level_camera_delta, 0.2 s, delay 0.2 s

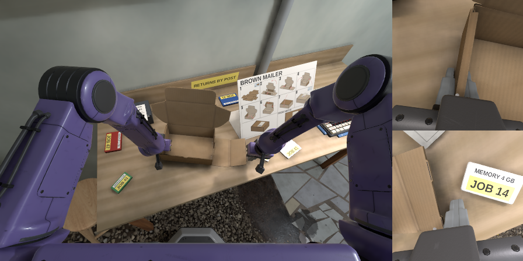R 249 713 352, -8 98 18, 99 10 -10, 0. L -151 711 419, 4 86 50, 99 1 -10, 14. Base. Head 0 55. Camera 1498, 0 82 58, 100 0 0

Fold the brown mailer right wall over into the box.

R488494507509501510500 L500504502502500500498 B500500500
